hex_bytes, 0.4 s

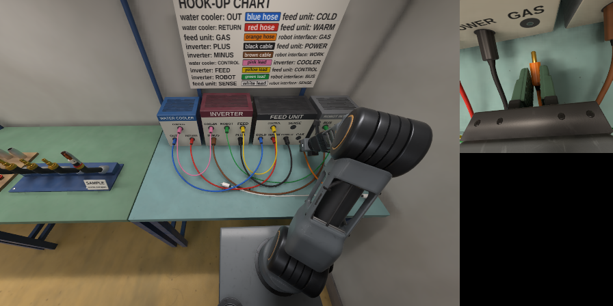R 366 561 510, -1 83 55, 100 0 2, 14. Base. Camera 628, 0 76 65, 100 0 0

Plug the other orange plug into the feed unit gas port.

9358238BE80F8027EAFF6800800800
